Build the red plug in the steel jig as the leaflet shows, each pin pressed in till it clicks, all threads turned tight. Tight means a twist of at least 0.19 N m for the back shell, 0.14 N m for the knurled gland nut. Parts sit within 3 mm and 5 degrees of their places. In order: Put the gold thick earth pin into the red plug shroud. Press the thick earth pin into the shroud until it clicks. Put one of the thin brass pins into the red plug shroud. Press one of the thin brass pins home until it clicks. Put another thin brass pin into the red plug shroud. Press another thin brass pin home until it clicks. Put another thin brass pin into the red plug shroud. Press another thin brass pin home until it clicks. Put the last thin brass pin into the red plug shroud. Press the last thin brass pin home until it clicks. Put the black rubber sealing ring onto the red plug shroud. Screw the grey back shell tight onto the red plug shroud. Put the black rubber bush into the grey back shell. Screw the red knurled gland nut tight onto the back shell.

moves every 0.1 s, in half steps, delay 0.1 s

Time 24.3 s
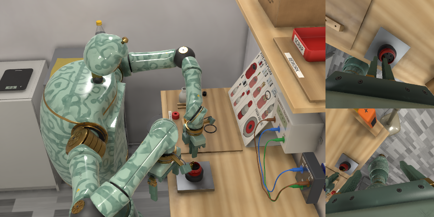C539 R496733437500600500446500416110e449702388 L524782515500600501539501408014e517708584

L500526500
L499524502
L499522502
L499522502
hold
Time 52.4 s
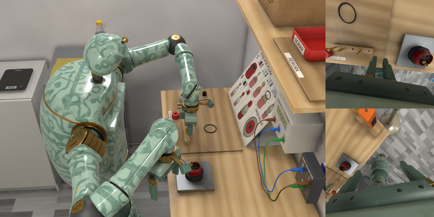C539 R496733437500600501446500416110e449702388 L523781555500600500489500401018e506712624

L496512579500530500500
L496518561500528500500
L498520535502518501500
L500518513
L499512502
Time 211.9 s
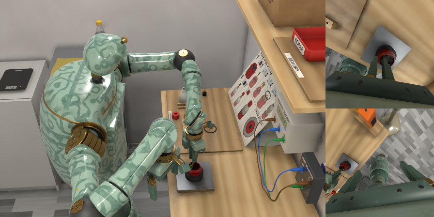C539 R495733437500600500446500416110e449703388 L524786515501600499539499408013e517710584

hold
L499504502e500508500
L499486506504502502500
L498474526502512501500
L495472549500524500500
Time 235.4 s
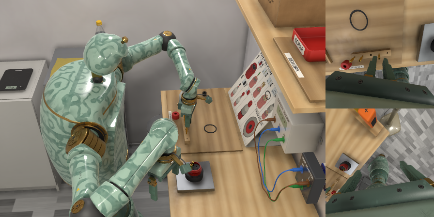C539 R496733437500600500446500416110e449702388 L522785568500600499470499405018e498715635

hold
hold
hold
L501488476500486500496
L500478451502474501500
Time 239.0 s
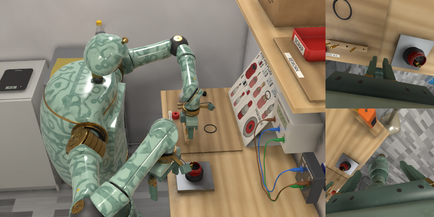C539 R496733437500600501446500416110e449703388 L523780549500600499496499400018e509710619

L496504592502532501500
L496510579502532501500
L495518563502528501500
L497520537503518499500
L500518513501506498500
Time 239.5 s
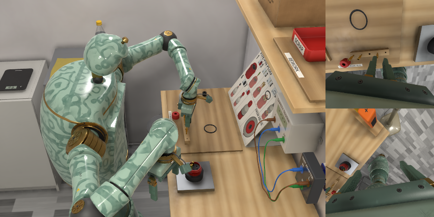C539 R495733437500600500446500416110e449703388 L522784568500600500470500404018e499715635

L500514500500500500500
hold
hold
hold
L500488478500486500496
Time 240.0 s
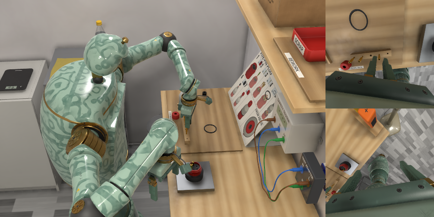C539 R496733437500600500446500416110e449703388 L522786568500600500470500405018e499716635

L500478451500474500500
L503478428500470500500
L504482412500470500500
L504486408500468500500
L503488407500468500500
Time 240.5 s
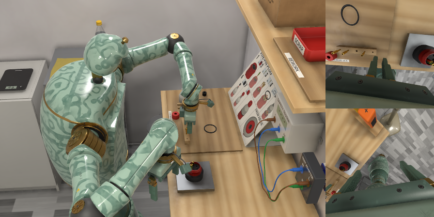C539 R496733437500600500446500416110e449702388 L523781548500600500497500400014e509710617

L503490407500470500500
L503492407500470500500
L504492408498470499500
L504494408498470499500
L503504420498470499500
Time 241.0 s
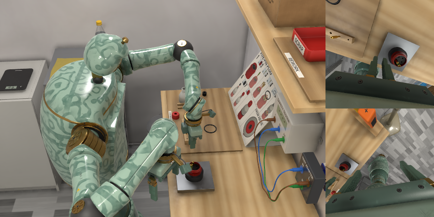C539 R496733437500600500446500416110e449702388 L524779523500600501526501403014e516705592

L502514438498472499500
L501522467498482499500
L501526489
L500526500
L499524502e502524501
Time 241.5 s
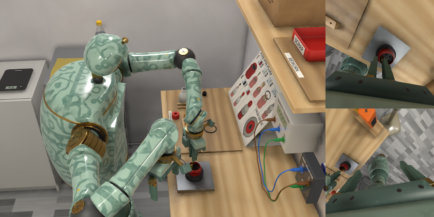C539 R496733437500600500446500416110e449703388 L524785515500600500539500408014e517708583

L499522502500500500500
L499522502
L499524502
hold
L503502499500500500500
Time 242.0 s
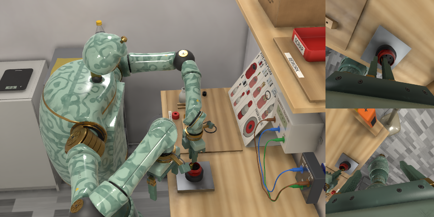C539 R495733437500600500446500416110e449702388 L524786515501600499539499408013e517710584

hold
hold
hold
hold
L499494502
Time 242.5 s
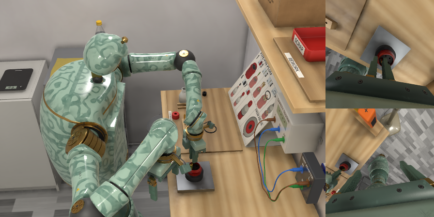C539 R495733437500600500446500416110e449702388 L525786514501600499539499408014e517710584

L498486504502502501500
L499478524502514501500
L497476550502526501500
L496482574502530501500
L495490589502530501504
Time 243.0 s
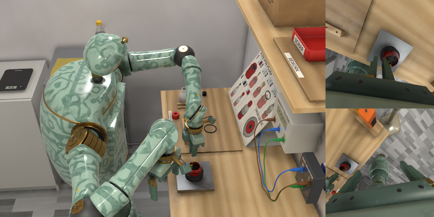C539 R496733437500600501446500416110e449702388 L524781524500600500525500403014e516707593

L494496596500530500500
L492498595500532500500
L492498595502532501500
L494500596502532501500
L494502596502532501500
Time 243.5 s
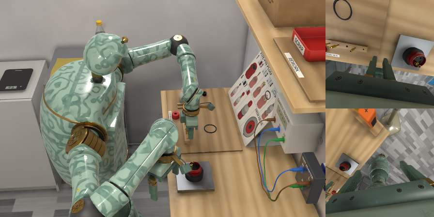C539 R496733437500600501446500416110e449702388 L523780549500600500495500400018e509709618

L495506594502530501500
L495512580502530501500
L495516563500530500500
L498518535500518500500
L499518511
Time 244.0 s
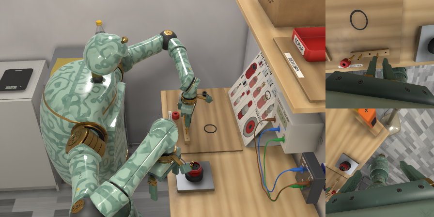C539 R495733437500600501446500416110e449702388 L522784568500600500470500404018e498714634

L500514500502500501500
hold
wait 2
L500500500
L500502500
L499514502
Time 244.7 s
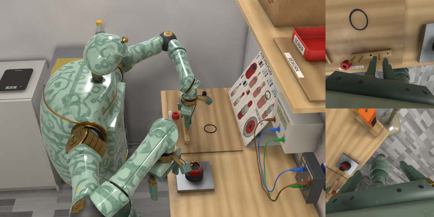C539 R496733437500600500446500416110e449702388 L522786568500600501470500404018e499715634

L499526502
L499528502
L500524500
L500514500
hold
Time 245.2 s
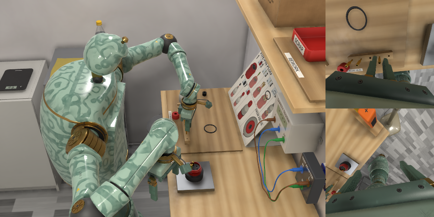C539 R496733437500600500446500416110e449702388 L522792568499600501470500404018e499718634

hold
L499500502500500500482
hold
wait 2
L500498500
L500488500
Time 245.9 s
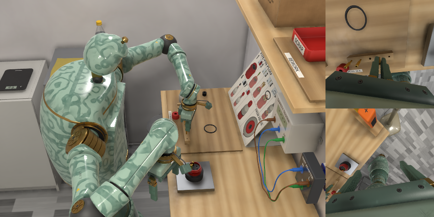C539 R496733437500600500446500416110e449702388 L522792568499600501470500404007e499718634

L500474500
L498462499
L498456495
L501454467
L505456437
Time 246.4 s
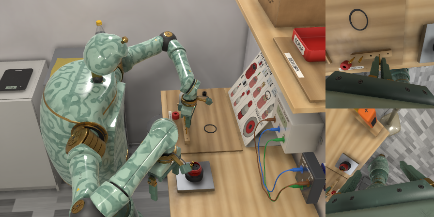C539 R495733437500600500446500416110e449702388 L522784567500600501471500404007e500713632

L507464412
L507470398
L505472393e546486402
L505474393
L506476391
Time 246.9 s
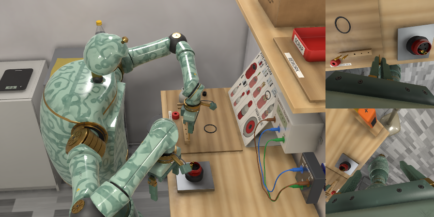C539 R496733437500600500446500416110e449702388 L524775542499600501470501404007e512707608

L508476392
L508476392
L506480395
L505492406
L506502427
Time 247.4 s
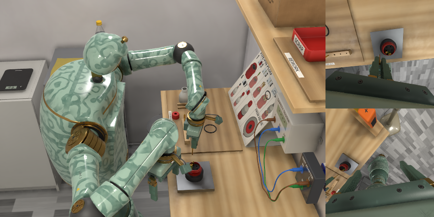C539 R496733437500600500446500416110e449702388 L526769513499600501470501404007e516703580

L503512459
L502516487
L502512501
L501506503
hold
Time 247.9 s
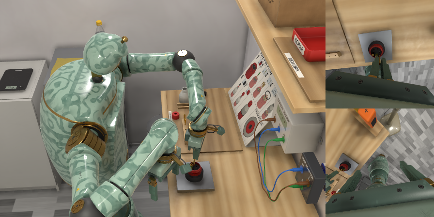C539 R496733437500600500446500416110e449702388 L527772505500600500470500404007e516706575

hold
hold
hold
hold
L499516502
L499530502
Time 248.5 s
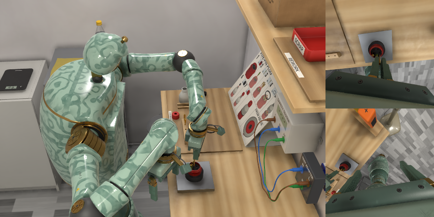C539 R495733437500600500446500416110e448702388 L527773505500600501470501404007e516707575

L499530502
L500526500
L498536499
L497548501
L497544501
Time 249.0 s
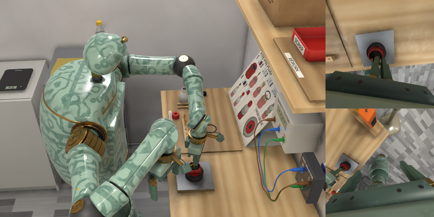C539 R495733437500600500446500416110e448702388 L527784505499600501470501404007e516713575

L499530502
L499514502
hold
hold
hold
L499500502500500500510
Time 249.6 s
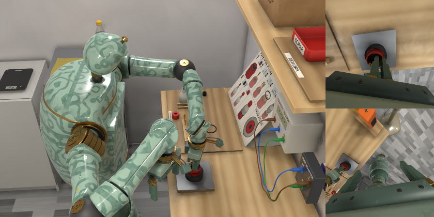C539 R496733437500600500446500416110e448702388 L526788505499600500470500404007e516716575

L499500502500500500507
L500500500
hold
L498488499
L500470500
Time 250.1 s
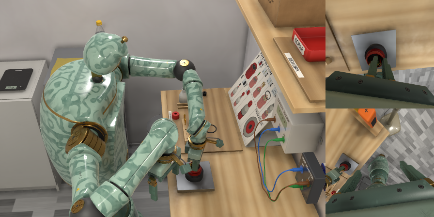C539 R496733437500600500446500416110e449702388 L527787505499600500470500404014e516716575

L497470496
L491488486
L489506486
L493516492
L496522498
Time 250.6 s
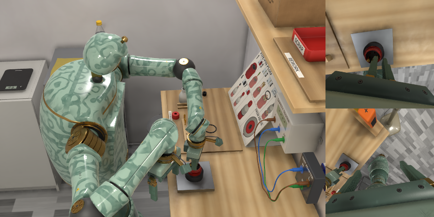C539 R496733437500600500446500416110e448702388 L525785503499600500470500404014e516714573

L500522500
L500524500
hold
L499526502
hold
